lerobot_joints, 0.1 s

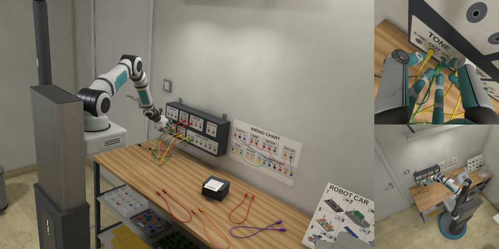R joints -28 64 81 71 -20 59, 767 284 935, 71 1 -71, -21 -95 -22, 48, tips 0 -49 147, 27 -9 147, 21 30 147, 1 11 146, -6 -11 146. Torso joints 837. Base. Camera -544 -1134 1688, 68 65 -34, 71 -70 9
{"j1.pos": -28.1, "j2.pos": 64.0, "j3.pos": 81.3, "j4.pos": 70.5, "j5.pos": -20.3, "j6.pos": 58.9, "grip.pos": 30, "thumb_x.pos": 0.0, "thumb_y.pos": -48.7, "thumb_z.pos": 146.8, "index_x.pos": 27.2, "index_y.pos": -8.9, "index_z.pos": 146.7, "middle_x.pos": 21.4, "middle_y.pos": 29.6, "middle_z.pos": 146.8, "ring_x.pos": 1.2, "ring_y.pos": 10.9, "ring_z.pos": 145.7, "little_x.pos": -6.5, "little_y.pos": -10.6, "little_z.pos": 146.5, "t1.pos": 837.2, "forward.pos": 0.0, "left.pos": 0.0, "turn_left.pos": 0.0}

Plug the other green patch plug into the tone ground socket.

{"j1.pos": -27.9, "j2.pos": 64.6, "j3.pos": 80.4, "j4.pos": 71.0, "j5.pos": -20.1, "j6.pos": 58.3, "grip.pos": 21, "thumb_x.pos": 0.0, "thumb_y.pos": -49.4, "thumb_z.pos": 146.6, "index_x.pos": 27.0, "index_y.pos": -9.0, "index_z.pos": 146.8, "middle_x.pos": 21.4, "middle_y.pos": 29.7, "middle_z.pos": 146.7, "ring_x.pos": -1.0, "ring_y.pos": -1.9, "ring_z.pos": 140.9, "little_x.pos": -1.0, "little_y.pos": 1.1, "little_z.pos": 141.8, "t1.pos": 837.2, "forward.pos": -0.2, "left.pos": -0.1, "turn_left.pos": 0.0}
